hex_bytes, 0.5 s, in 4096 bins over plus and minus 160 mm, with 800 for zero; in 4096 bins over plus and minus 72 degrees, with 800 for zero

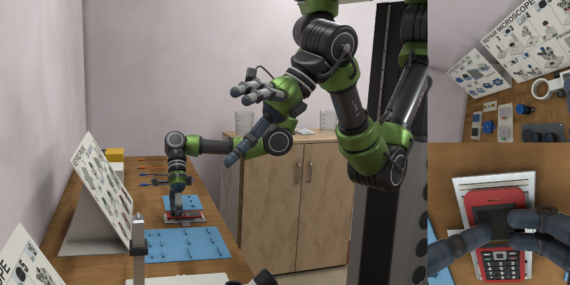R -106 541 1362, 1 100 -5, -19 5 98, 14, tips 0 -15 126, 12 16 127, -12 16 127. L 41 125 687, -69 37 -62, -8 81 58, 126, tips 0 75 145, 12 -74 147, -12 -74 147. Base. Camera 557, 1 21 98, 100 -3 0

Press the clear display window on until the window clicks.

8077FE6F2800800800B448007458228008B18138008AF812802802807800800800000800800800800800800800800800800800800
